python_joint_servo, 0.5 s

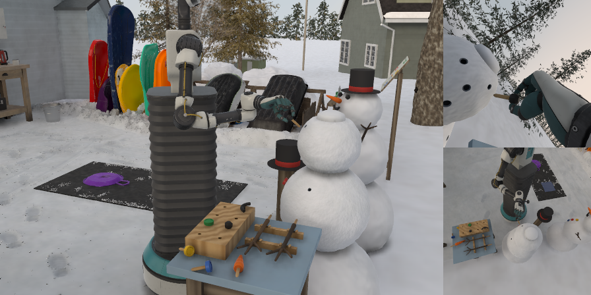R joints -12 27 111 -57 -58 62, 419 -465 1080, 37 -71 -60, 61 -30 73, 13, tips 15 28 124, 16 66 125, 6 45 62, -10 42 56, -22 42 51. Torso joints 460. Base. Camera -36 -2144 1451, 9 95 -28, 100 -10 0
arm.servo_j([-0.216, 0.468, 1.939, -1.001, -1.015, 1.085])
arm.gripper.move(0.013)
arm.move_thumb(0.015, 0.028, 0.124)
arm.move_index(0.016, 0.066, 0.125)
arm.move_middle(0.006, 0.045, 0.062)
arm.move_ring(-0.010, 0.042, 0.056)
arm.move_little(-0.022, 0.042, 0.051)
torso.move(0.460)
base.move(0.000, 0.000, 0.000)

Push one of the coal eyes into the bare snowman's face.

arm.servo_j([-0.181, 0.440, 1.901, -1.069, -0.970, 1.146])
arm.gripper.move(0.000)
arm.move_thumb(0.018, 0.044, 0.119)
arm.move_index(0.018, 0.048, 0.120)
arm.move_middle(0.006, 0.044, 0.063)
arm.move_ring(-0.010, 0.043, 0.056)
